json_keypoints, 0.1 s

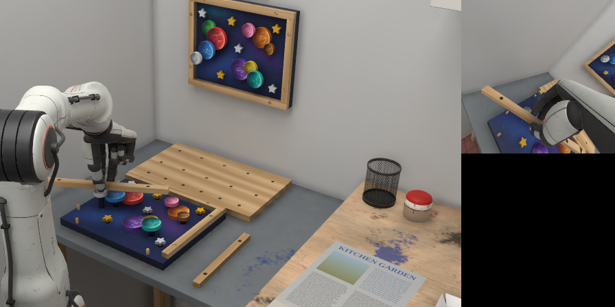R 487 273 120, 0 1 -100, 89 45 0, 13, tips 22 50 175, 33 84 178, 9 85 177, -14 61 79, -31 59 72. Base. Camera -470 -688 886, 75 47 -46, 55 -84 3
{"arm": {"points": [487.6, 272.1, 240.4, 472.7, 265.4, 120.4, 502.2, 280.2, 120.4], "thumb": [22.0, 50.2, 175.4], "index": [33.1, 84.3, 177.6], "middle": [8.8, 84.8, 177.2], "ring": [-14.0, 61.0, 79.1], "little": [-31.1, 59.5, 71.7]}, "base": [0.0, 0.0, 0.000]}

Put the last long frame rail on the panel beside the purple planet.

{"arm": {"points": [469.9, 251.6, 238.8, 460.0, 247.1, 118.8, 479.0, 253.1, 118.7], "thumb": [23.1, 63.3, 171.4], "index": [32.0, 76.8, 175.2], "middle": [8.6, 78.6, 174.9], "ring": [-14.2, 61.4, 78.9], "little": [-30.5, 59.5, 71.7]}, "base": [0.0, 0.1, 0.000]}
